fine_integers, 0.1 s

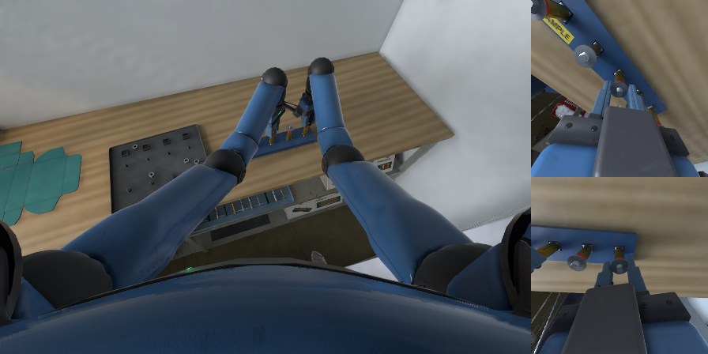R 691 -181 102, 0 0 -100, 53 -85 0, 29. L 649 -37 102, 1 0 -100, 83 -56 0, 30. Base. Camera 94 -1 756, 47 -1 -88, -2 -100 0
69148,-18142,10231,30198,8565,1,2864,64922,-3663,10209,27739,14707,94,3035,0,0,0

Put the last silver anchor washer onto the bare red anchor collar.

69184,-18150,10187,30202,8567,-14,4364,64965,-3667,10058,27737,14702,88,4435,0,13,-4
